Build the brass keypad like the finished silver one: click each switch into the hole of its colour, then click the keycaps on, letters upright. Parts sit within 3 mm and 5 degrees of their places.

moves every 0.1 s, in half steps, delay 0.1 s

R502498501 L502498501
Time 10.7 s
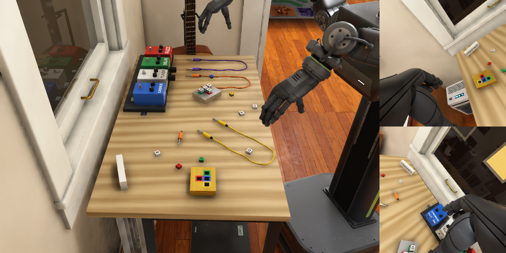C539 R520622533500600500405500470081t513490603i518589604m503590605r489590602l476588586e592570598 L553623411500600500596500530080t513510603i518411604m503410605r489410602l476412586e643585383

Lm500501500
Li498500500m500516499r500509501l500502501
Li497500500m500537488r500536496l502520506
Li496500500m501548468r502554473l505545497
Li497500500m502537463r502546457l506552474
Li498500500m502517472r502522461l504535460
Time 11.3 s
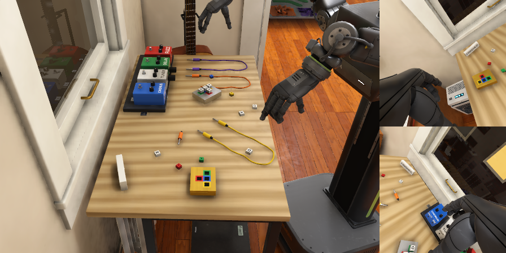C539 R520622533500600500405500470081t513490603i518589604m503590605r489590602l476588586e592570598 L553623411500600500596500530063t513510603i514411604m504459578r491463580l480455584e643585383

Lr501504479
Lm500502494l500501486
Lm500500496r500500498l501500498
Rm500499500 Lr500499497l500499498
Ri498500500m500484499r500491501l500498501 Lr500500498l501500499
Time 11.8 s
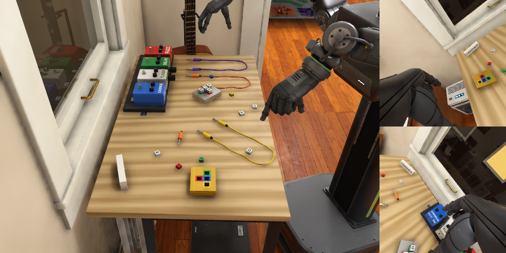C539 R520622533500600500405500470081t513490603i518589604m503589605r489590602l476588586e592570598 L553623411500600500596500530061t513511603i513411604m505463563r492467558l482468552e643585383

Ri496500500m500463488r500464495l502480506 Lr500500498l500500499
Ri496500500m501452468r502446473l505455497 Lr500500499l500500499
Ri497500500m502463463r502455456l506448474
Rm502483472l504465460
Rr501496480
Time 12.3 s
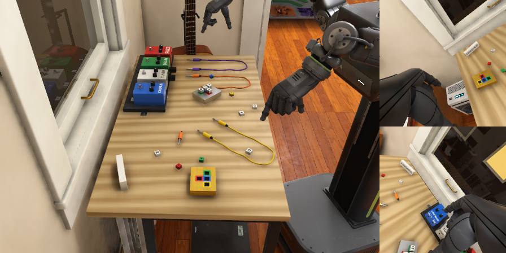C539 R520622533500600500405500470061t513490603i513589604m505538573r491534570l481536575e592570598 L553623411500600500596500530061t513511603i513411604m505463563r492466556l482467550e643585383

Rm500498494l500499487
Rm500500496r500500498l501500498
Rr500501496l500501497 B501504496
Rr500500498l501500498 B504514487
Rr500500498 B508528474
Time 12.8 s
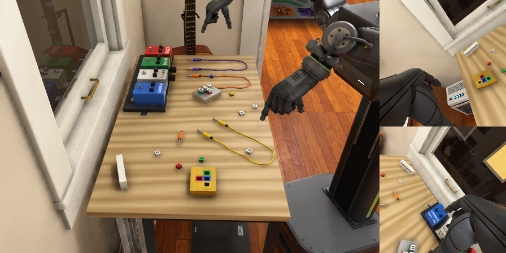C539 R521622534500600500404500472061t513489603i513589604m505537563r492534557l482533551e593570596 L552622411500600500596500528061t513511603i513411604m505463563r492466556l482467550e641585381

Rr500500499l500500499 B512541462
B515551452
B518558445
B519561442
B518561443
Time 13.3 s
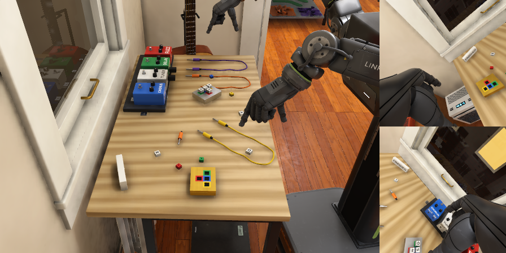C539 R527622529500600500401500488061t513489603i513589604m505537563r492534556l482533550e609570579 L537623403500600500599500512061t513511603i513411604m505463563r492466556l482467550e619585359

B517556448
B514548455
B511536465
B507523478
B503510491
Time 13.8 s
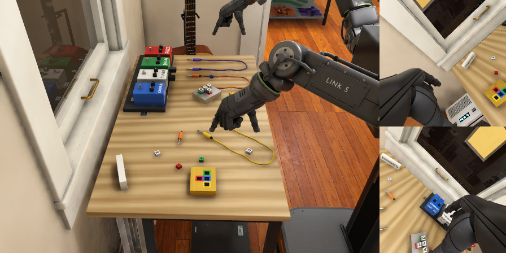C539 R531622524500600500400500503061t513489603i513589604m505537563r492534556l482533550e620570563 L522623398500600500600500497061t513511603i513411604m505463563r492466556l482467550e598585343

hold
hold
hold
hold
R500500496 L500502496
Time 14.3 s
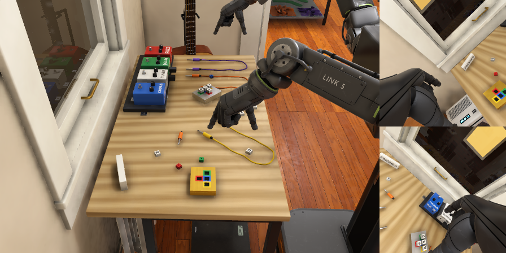C539 R531622525500600500400500503061t513489603i513589604m505537563r492534556l482533550e620570562 L522623399500600500600500497061t513511603i513411604m505463563r492466556l482467550e598585343

hold
hold
hold
hold
hold
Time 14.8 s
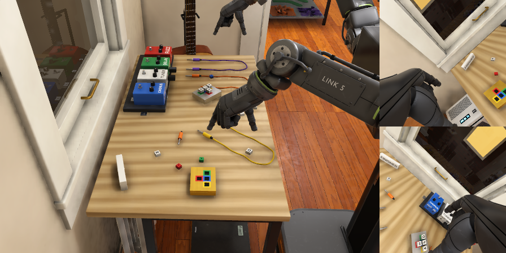C539 R531622525500600500400500503061t513489603i513589604m505537563r492534556l482533550e620570562 L522623399500600500600500497061t513511603i513411604m505463563r492466556l482467550e598585343

R502498501
R503496514499502502500
R503492545500508504500
R507488589501516509500
R512490635500524511500e556544549
R521502672497530512500e572568562
R529524693495534511500e575594569
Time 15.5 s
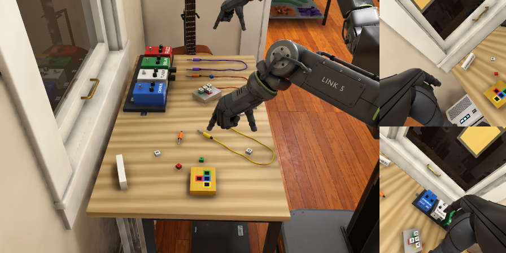C539 R532621539496600500401496512061t513489603i513589604m505537563r492534556l482533550e628577569 L522623398500600500600500497061t513511603i513411604m505463563r492466556l482467550e598585343

R535558691493532508500
R531594668490526503500e551646566
R517630623490516498500e521666554
R494650567490504492500e489670539
R469656507494490489500e453668520
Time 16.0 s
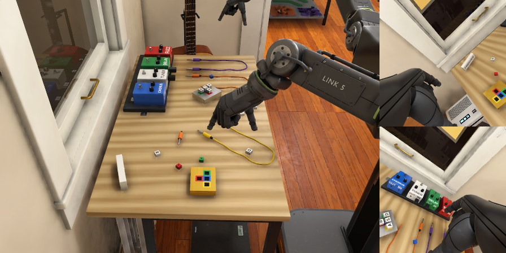C539 R538636573491599494405493530061t513489603i513589604m505537563r492534556l482533550e638606582 L522623399500600500600500497061t513511603i513411604m505463563r492466556l482467550e598585343

R447644455500480489500e421658503
R432622416506472491500e404628487
R426590394511468494500e396596475
R430558390515466495500e398562469
R443534406514470497500e413542469
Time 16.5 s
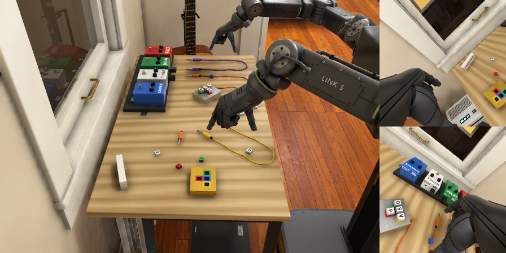C539 R527662563499600494401500515061t513489603i513589604m505537563r492534556l482533550e621630580 L522623399500600500600500497061t513511603i513411604m505463563r492466556l482467550e598585343

R460518430511478500500e439526475
R478508459e463510485
Re483504493
hold
hold
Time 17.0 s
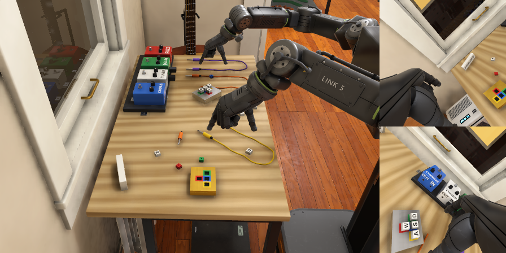C539 R519665553500600500400500503061t513489603i513589604m505537563r492534556l482533550e613633578 L522623399500600500600500497061t513511603i513411604m505463563r492466556l482467550e598585343

hold
hold
R503498499
R504496500
hold
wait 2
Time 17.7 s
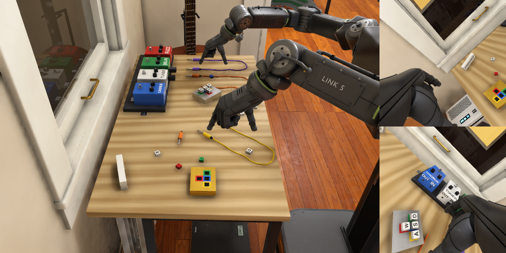C539 R520665553500600499400500503061t513489603i513589604m505537563r492534556l482533550e613633578 L522623399500600500600500497061t513511603i513411604m505463563r492466556l482467550e598585343

R503500499502502501500 L502502501i500501500
R501504507502508501500t500506501i500495501 L494512509500504500500t500494501i500506501
R502508516502518501500t500511501i500489501 L485528520500510500500t500489501i500511501
R503516529502530501500t500512501i500488501 L473548534500518500500t500488501i500514501
R503522540500542500500t500513500i500487500 L461568547502524501500t500487500i500514500
R501528550500554500500t500512500i500487500 L451586562502530501500t500488500i500513500
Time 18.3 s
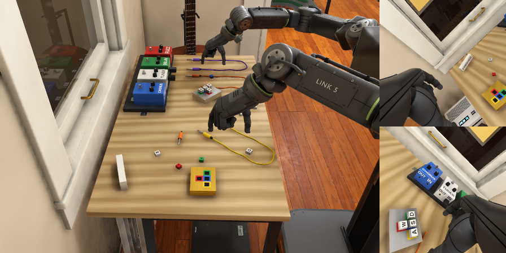C539 R520667556500600500401500514044t513500605i513577605m505537563r492534556l482533550e614633578 L519628402501600500600499491043t513500605i513424605m505463563r492466556l482467550e593586345

R501532556500562500500t500513500i500487500 L444598570501532503500t500487500i500512500e429522542
R501534561502566501500t500513500i500488500 L441606577499536502500t500487500i500512500e420528554
R502536564502568501500t500511500i500495500 L440610579499536502500t500489500i500505500e420534558
R504538564502570501500i500495500 L438610578502538501500i500504500e419546562
R502538564500570500500t500502500i500496500e477510488 L438610578502538501500t500500499i500504500m500500499r500500499
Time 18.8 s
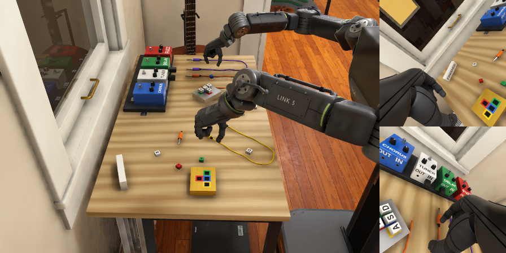C539 R520674567500600500416500554018t513518605i513561605m505537563r492534556l482533550e612636577 L508648417501600499595499468017t513482605i513440605m505463563r492466556l482467550e579592355

R502542559500570500500i500498500e470498488 L438610578501538503500t500497499i500509499m500500497r500500497l500500498
R502544555502568501500t500505499i500494499m500500498r500500498l500500499e466484488 L438612578501538503500t500501500i499500500m500501500r500500499l501500500
R502544544502560501500t500501500i500499500m500500499r500500499l501500500e460472488 L438612578501538503500t500495499i500503499m500501500l500500499
R502542533502552501500t500506499i500495499m500500499r500500499l500500499e464472488 L439610575501536503500t500500501i500497501m500500502r500500502l500500501
R502536520502536501500t500499500i500501500m500500501r500500501l500500501e470482488 L450604564501532503500t500499500i500502500r500500501
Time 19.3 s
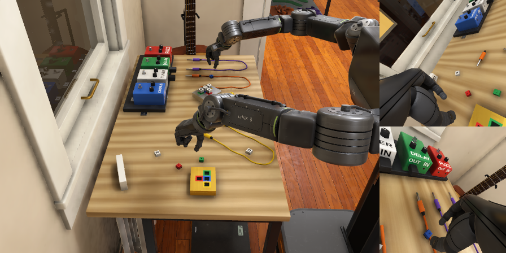C539 R520683579500600500449500586012t513522604i513556605m505537562r492534555l482533549e606633575 L496670434501600499583499444012t513479604i513445605m505464562r492466555l482467549e564607371

R504532510502524501500e474490489 L463594548501528503500t500501501i500498501
R504520502 L478578528501520503500
Ri499501501 L490560513501514503500
L497536503
hold
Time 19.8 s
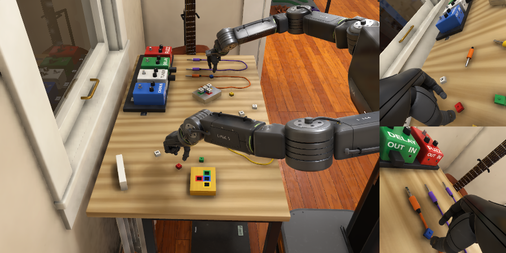C539 R520688581500600501462499592013t513521604i513557605m505537562r492534556l482533550e604631574 L489687442500600500573499432013t513479605i513443606m505463563r492466555l482467550e560620380

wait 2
L503498499
hold
R503498499
hold
L505496498
hold
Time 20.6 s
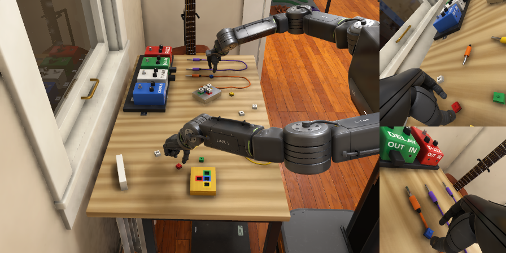C539 R520688581500600501462499592014t513521604i512558606m505537562r492534556l482533550e604631574 L489689442500600500572500431013t513479605i513443606m505463563r492466555l482467550e560621380

hold
hold
hold
L500514500
L497528503
L495540502
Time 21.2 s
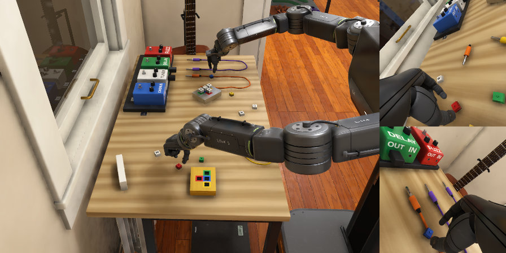C539 R521688581500600501462499592014t513521604i512558606m505537562r492534556l482533550e604631574 L489690442500600500572500431013t513479605i513443606m505463563r492466555l482467550e560622380

L495540502
L499534502
L502526501
hold
L503506497500498500500
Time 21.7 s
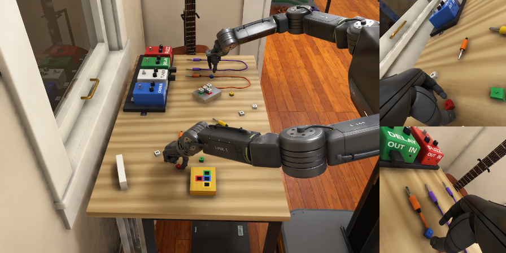C539 R520688581500600501462499592014t513521604i512558606m505537562r492534556l482533550e604631574 L488697443500600500572500431013t513479605i513443606m505463563r492466555l482467550e560627383

hold
hold
hold
Lt500496500i500504500
Lt500494500i500507500
Lt500494500
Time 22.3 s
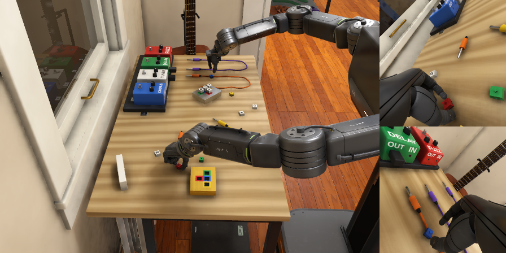C539 R521688581500600501462499592014t513521604i512558606m505537562r492534556l482533550e604631574 L488697443500600500573500432009t513477605i513446606m505463563r492466555l482467550e560627383

Lt500495500i501507500
Lt500495500i501507500
Lt500497499i501505498m500500499
Lt500492497i501509496m500500497r500500498l500500498
Ll501500498
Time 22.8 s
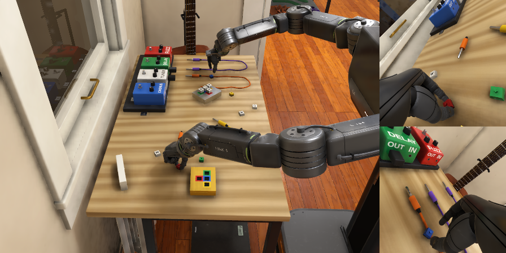C539 R521688581500600501462499592014t513521604i512558606m505537562r492534556l482533550e604631574 L488697443500600500573500432004t513474605i514451606m505463562r492466555l482467550e560627383

L503496499t501489497i501509497m500500497r500500497
L503482499502498501500m500500497l501499498
L503462497502494501500t501490498r500500498
L507442492500480500500e500442489
L514428486500464500500m500500497r500500498l500500498e502414490
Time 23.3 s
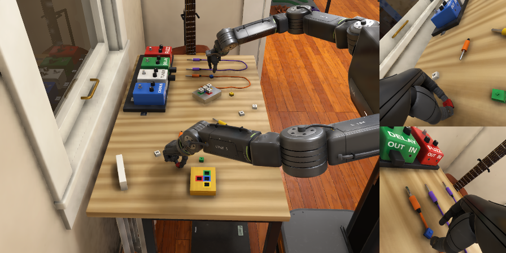C539 R520688581500600501462499592014t513521604i512558606m505537562r492534556l482533550e604631574 L488693442500600500575500434003t512473605i513451606m506463558r492466552l483466547e560623381

L534428470500446500500e513400473
L553438450500436500500e524416451
L568458433500430500500m500500498r500499498l500499498e533440436
L574478424500430500500
L566502432500434500500
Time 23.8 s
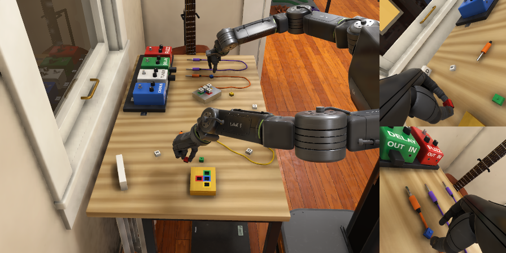C539 R521688581500600501462499592014t513521604i512558606m505537562r492534556l482533550e604631574 L498682433500600500595500470003t512473605i513451606m506463554r492466549l482466544e564607372

L554518446500444500500
L535530467500460500500t502491497r500499499
L518536482500476500500
L507528492
hold
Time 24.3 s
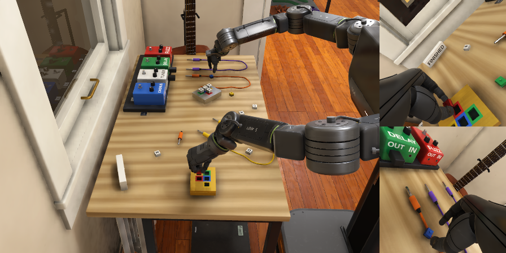C539 R520688581500600501462499592014t513521604i512558606m505537562r492534556l482533550e604631574 L504687425500600500600500497003t513473605i513451606m506463554r492465548l482466544e566610367

hold
hold
hold
L503504499
L502508501
L502514501
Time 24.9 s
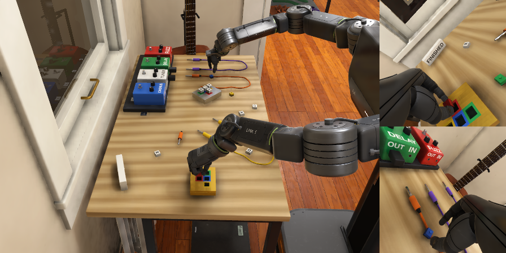C539 R521688581500600501462499592014t513521604i512558606m505537562r492534556l482533550e604631574 L504688426500600500600500497003t513473605i513451606m506463554r492465548l482466544e565610368

L503514499
L503512499e494506509
L503510497e498500506
L503510499
L502510496
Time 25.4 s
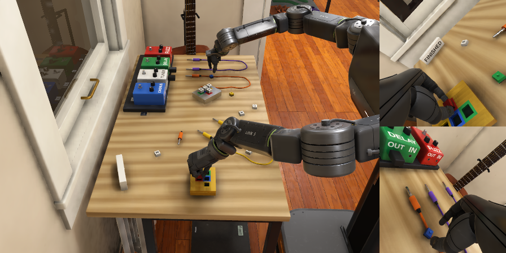C539 R521688581500600501462499592014t513521604i512558606m505537562r492534556l482533550e604631574 L504691426500600500600500497003t513473605i513451606m506463554r492465548l482466544e565611368

L501506498
hold
hold
Lt500495499i501505499
Lt500499500i500500501
Lt500501500i500499500
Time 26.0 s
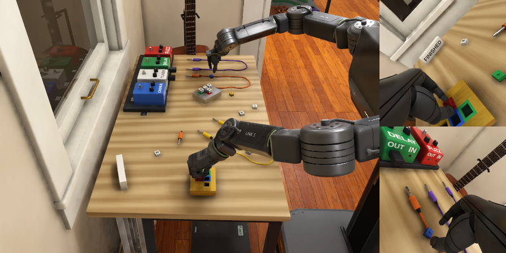C539 R521688581500600501462499592014t513521604i512558606m505537562r492534556l482533550e604632574 L504692426499600500600501497003t513473605i513451606m506463554r492465548l482466544e565612369

Lt500501500i499498500
Lt500502499i499497499
Lt500502500i499496500
Lt500504500i499494500
Lt500502500i499494500
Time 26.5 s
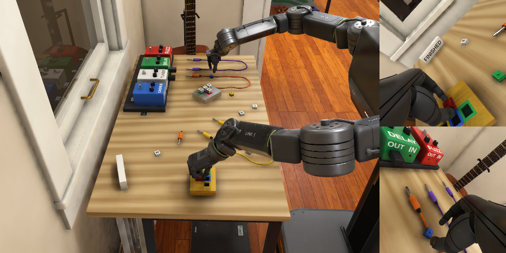C539 R521688581500600501462499592014t513521604i512558606m505537562r492534556l482533550e604632574 L504692426499600500600501497007t513476605i513450605m506463554r492465548l482466544e565612369

Lt501500500i499493500
hold
L503494499t500499500i499495501
L503480499
L507472499
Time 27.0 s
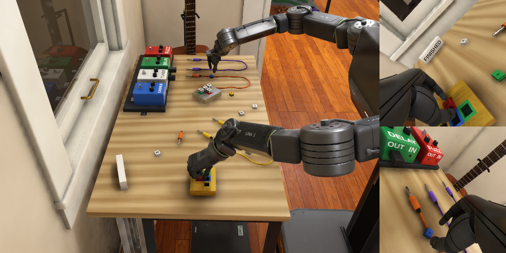C539 R521688581500600501462499592014t513521604i512558606m505537562r492534556l482533550e604632574 L504692426500600500600500497010t514477605i512445605m506463554r492465548l482466544e565612369

L514474497i500501500m500500503r500501502l500501502
R502506501 L522482498i501502500m500500505r500501504l500501503
R499520502 L527492498r500501503
R497534503 L522498498i500502500m500500503
R497540503 L516504498m500500502r500500502l500500501
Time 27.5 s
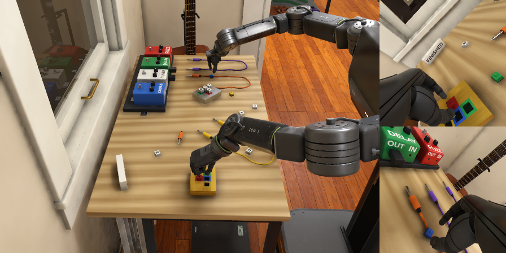C539 R520690581500600501462499592014t513521604i512558606m505537562r492534556l482533550e603633574 L507688426499600500600501497011t513477605i513444606m506463558r492466551l482467546e566609366

R499536502500500500500 L509506499l500500501
R502528501 L505510498m500500502l500500501
R503518499 L503514497r500500502l500500501
L505518493m500500502l501501502
R501502498 L507520494r500500502l501501502
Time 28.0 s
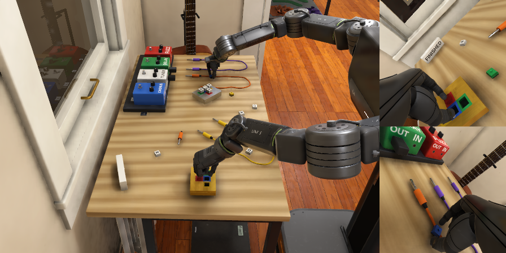C539 R520696582500600501462500592014t513521604i512558606m505537562r492534556l482533550e603634573 L509689426499600500600501497010t513477605i512444606m506463561r492466553l482467548e566610366

R501500498 L507524492l500500501
L507524494l500500501
Li501502500
Li501503500
hold
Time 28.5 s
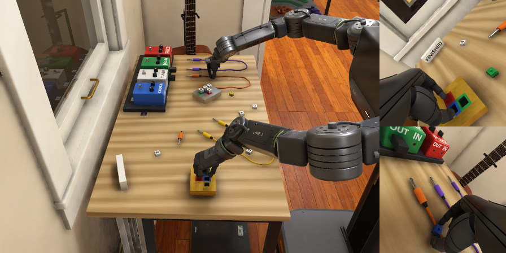C539 R520697582500600500462499592014t513521604i512558606m505537562r492534556l482533550e602635573 L509690425498600500600502497011t513477605i512443605m506463562r492466555l482467550e567611365

hold
Li500504500
hold
R499498497
R498498495 Li500504499
Li501505499
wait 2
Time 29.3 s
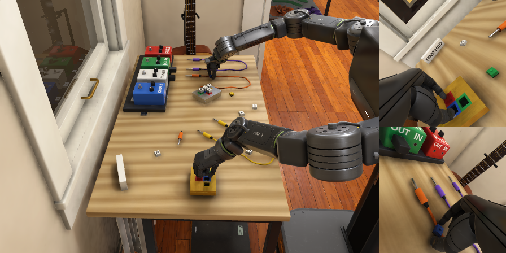C539 R520697581500600501462499592014t513521604i512558606m505537562r492534556l482533550e602635573 L509690425497600500600503497011t513477605i513444605m506463562r492466555l482467550e567611365

hold
Li500506500
Rt500502500i500495499 L509518495t499502500i500503500
Rt500504500i501493499 L509504495e498492504
Ri501494500 L507484494i500503500
Rt500504500i501496500 L509454493t500501500
Rt500503500i500496500 L514422493500502496500i500504500
Rt500501500 L532396489501504498500i500499500e531442472
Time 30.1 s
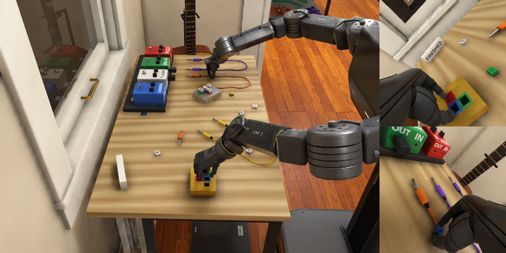C539 R519697581500600501462500592007t513525604i513551606m505537562r492534556l482533550e602635573 L509688425499600500600501497012t512479605i513445605m506463562r492466555l482467550e567609365

Rt500503499i500495498m500500499r500500499l500500499 L553392481i500497500e545438458
Rt500506498i501493497m500500497r500500498l501500498 L582416469500504500500e558450442
Rt501507498i501494498r500500497 L603446460500504500500e568468428
Rt501508498m500500497l501500498 L608474458501506498500
R501494498m500500497r500500498l501500498 L600490461e558514437
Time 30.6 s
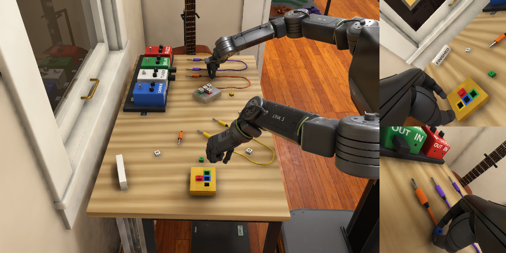C539 R520697581500600500462500592005t513526604i513548605m505537560r492534554l482533549e602635573 L520670420499600500600501495013t512479605i513443605m506463562r492466555l482467550e576599355

R501480498500498500500i501494498r500500498 L579498470e549524444
R502458496500492500500m500500497r500500498l500500498 L558500478e536524459
R502434486500478500500 L536502486498502499500e520518478
R502418468500464500500m500500498r500500498l500500498 L518500492e508508490
R500426431500448500500 L508500497
